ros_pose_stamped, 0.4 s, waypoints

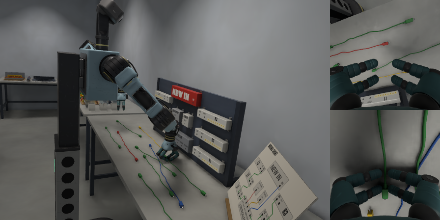R 427 -96 -8, 0 3 -100, -100 -1 0, 9, tips 19 -13 108, 19 13 108, -19 13 109, -19 -13 109. L 281 408 171, 3 -1 -100, 29 96 0, 23, tips 19 20 109, 19 -20 109, -19 -20 109, -19 20 109. Base. Camera -184 -1214 589, 44 87 -22, 90 -43 9
right_pose: {position: {x: 0.4270, y: -0.0955, z: -0.0075}, orientation: {x: -0.710, y: 0.704, z: 0.010, w: 0.009}}
right_gripper: {position: 0.0094}
right_thumb: {thumb_x: 0.0186, thumb_y: -0.0127, thumb_z: 0.1083}
right_index: {index_x: 0.0186, index_y: 0.0129, index_z: 0.1083}
right_middle: {middle_x: -0.0186, middle_y: 0.0132, middle_z: 0.1092}
right_ring: {ring_x: -0.0186, ring_y: -0.0129, ring_z: 0.1092}
left_pose: {position: {x: 0.2808, y: 0.4078, z: 0.1715}, orientation: {x: 0.146, y: 0.989, z: -0.003, w: 0.014}}
left_gripper: {position: 0.0235}
left_thumb: {thumb_x: 0.0186, thumb_y: 0.0198, thumb_z: 0.1090}
left_index: {index_x: 0.0186, index_y: -0.0199, index_z: 0.1088}
left_middle: {middle_x: -0.0186, middle_y: -0.0199, middle_z: 0.1088}
left_ring: {ring_x: -0.0186, ring_y: 0.0199, ring_z: 0.1088}
base: {forward: 0.0000, left: 0.0000, turn_left: 0.000}

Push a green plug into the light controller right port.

right_pose: {position: {x: 0.4273, y: -0.0961, z: -0.0079}, orientation: {x: -0.713, y: 0.701, z: 0.010, w: 0.010}}
right_gripper: {position: 0.0003}
right_thumb: {thumb_x: 0.0186, thumb_y: -0.0060, thumb_z: 0.1092}
right_index: {index_x: 0.0186, index_y: 0.0063, index_z: 0.1091}
right_middle: {middle_x: -0.0186, middle_y: 0.0142, middle_z: 0.1092}
right_ring: {ring_x: -0.0186, ring_y: -0.0140, ring_z: 0.1092}
left_pose: {position: {x: 0.2810, y: 0.4082, z: 0.1716}, orientation: {x: 0.145, y: 0.989, z: -0.002, w: 0.015}}
left_gripper: {position: 0.0229}
left_thumb: {thumb_x: 0.0186, thumb_y: 0.0202, thumb_z: 0.1091}
left_index: {index_x: 0.0186, index_y: -0.0201, index_z: 0.1090}
left_middle: {middle_x: -0.0186, middle_y: -0.0201, middle_z: 0.1090}
left_ring: {ring_x: -0.0186, ring_y: 0.0202, ring_z: 0.1090}
base: {forward: 0.0001, left: -0.0001, turn_left: 0.000}
